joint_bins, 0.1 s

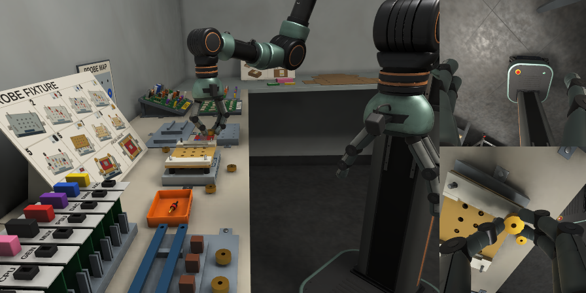R joints 10 12 94 12 -104 -168, 470 -306 98, 0 0 -100, -98 20 0, 15, tips 0 -17 145, 12 14 146, -12 15 146. L joints 13 -10 93 -10 -106 89, 484 182 114, 0 0 -100, 0 -100 0, 126, tips 0 75 145, 12 -74 147, -12 -74 147. Torso joints 880. Base. Camera 941 364 348, -56 -75 -35, -79 61 -5

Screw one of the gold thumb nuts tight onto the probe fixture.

128 128 127 128 129 128 1 128 128 128 128 128 128 128 128 128 128 128 128 128 128 128 255 128 128 128 128 128 128 128 128 128 128 128 128 128
